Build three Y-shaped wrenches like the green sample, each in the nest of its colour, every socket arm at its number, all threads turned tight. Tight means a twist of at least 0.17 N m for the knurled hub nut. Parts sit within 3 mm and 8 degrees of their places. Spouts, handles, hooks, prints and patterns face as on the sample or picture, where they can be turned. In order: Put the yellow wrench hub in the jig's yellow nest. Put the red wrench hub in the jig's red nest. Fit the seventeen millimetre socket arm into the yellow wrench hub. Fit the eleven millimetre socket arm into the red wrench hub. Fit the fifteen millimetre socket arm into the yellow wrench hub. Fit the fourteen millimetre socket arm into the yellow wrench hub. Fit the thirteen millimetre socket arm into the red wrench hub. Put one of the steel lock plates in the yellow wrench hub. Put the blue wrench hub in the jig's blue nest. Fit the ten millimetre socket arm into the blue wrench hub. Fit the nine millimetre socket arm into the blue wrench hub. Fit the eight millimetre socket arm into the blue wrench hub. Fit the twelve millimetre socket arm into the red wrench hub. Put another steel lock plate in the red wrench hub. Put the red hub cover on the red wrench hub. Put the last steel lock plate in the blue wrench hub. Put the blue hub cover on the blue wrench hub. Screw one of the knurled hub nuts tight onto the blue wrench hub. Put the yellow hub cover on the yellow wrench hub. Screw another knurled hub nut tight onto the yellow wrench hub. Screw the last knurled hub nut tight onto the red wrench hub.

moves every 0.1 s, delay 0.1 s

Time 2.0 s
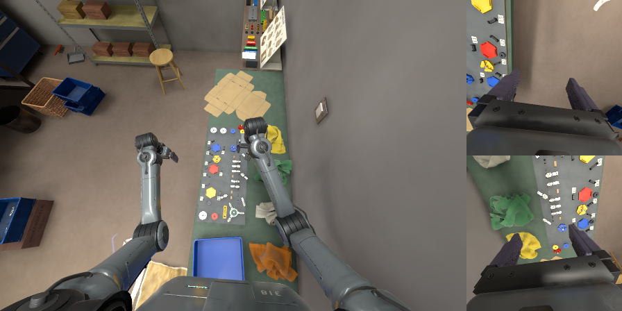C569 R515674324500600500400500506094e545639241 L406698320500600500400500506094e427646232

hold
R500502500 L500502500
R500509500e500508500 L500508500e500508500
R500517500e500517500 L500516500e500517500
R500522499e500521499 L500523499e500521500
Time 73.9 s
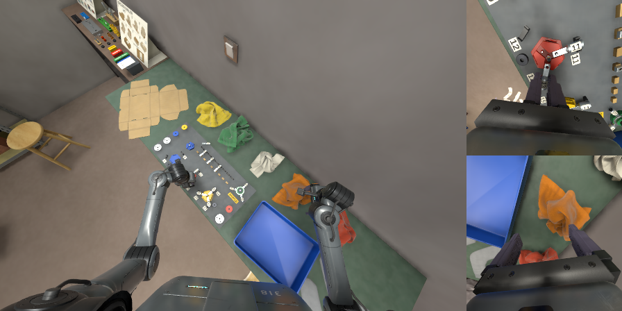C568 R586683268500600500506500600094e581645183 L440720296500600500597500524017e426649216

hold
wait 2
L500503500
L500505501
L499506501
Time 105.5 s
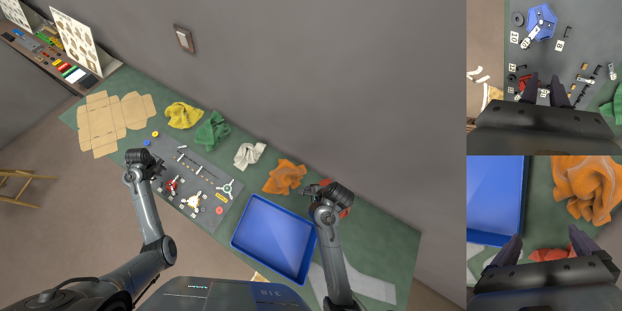C569 R585684265500600500507500600094e580646180 L413697304500600500532500595026e438651217

L554500509500450500500
L554500509500449500500
L553500509500450499500
L549501508500455499500
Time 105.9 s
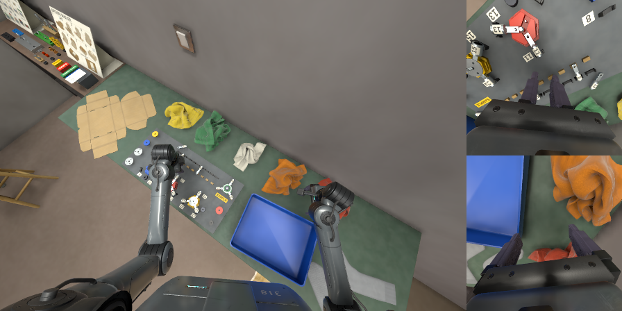C569 R585684265500600500507500600094e580646180 L434697307499600500465500594026e436651217

L541502506500461500500
L527507504500474500500
L514513502500486499500
L506513501500494499500
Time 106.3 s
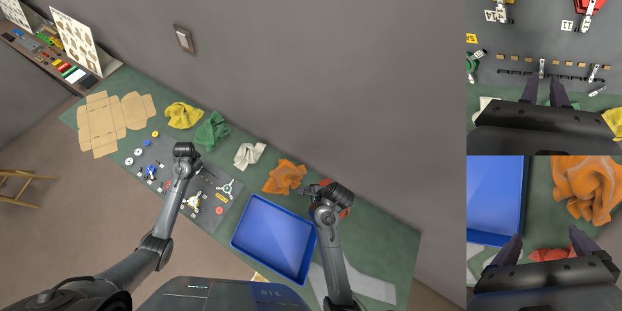C569 R585684265500600500507500600094e580646180 L452698310499600500420499559026e435650222

L502510501
L500505500
L500502500
hold
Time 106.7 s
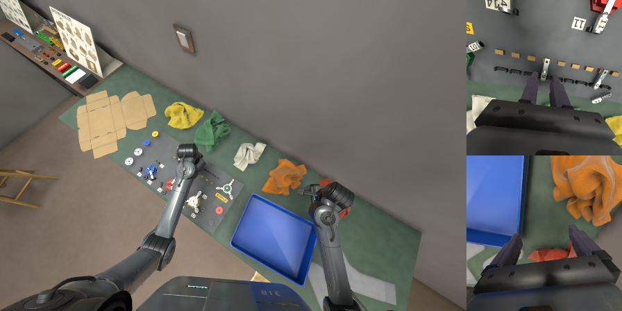C569 R585684265500600500507500600094e580646180 L454703310500600500417500555026e437650222

hold
hold
L499504500
L500510500
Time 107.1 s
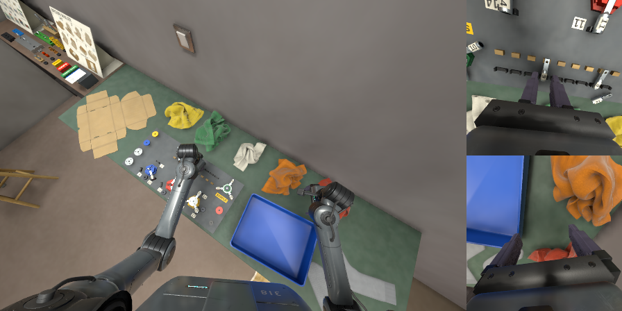C569 R585684265500600500507500600094e580646180 L454703310500600500417500555026e437650222

L500514500
L500515501
L500512500
L500508500
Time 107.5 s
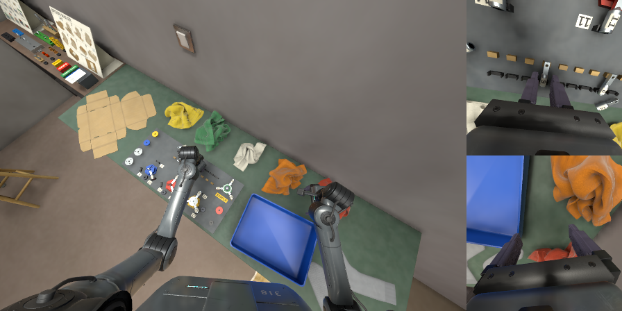C569 R585684265500600500507500600094e580646180 L454709311500600500417500555026e439650222

hold
hold
L500500500500500500474
hold
hold
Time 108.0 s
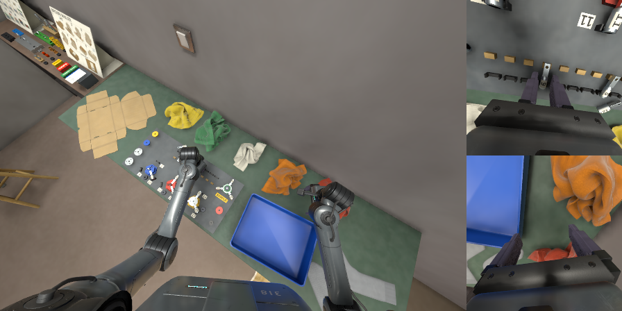C569 R585684265500600500507500600094e580646180 L454711310500600500417500555026e439650222

hold
hold
hold
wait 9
L499492500500499500500
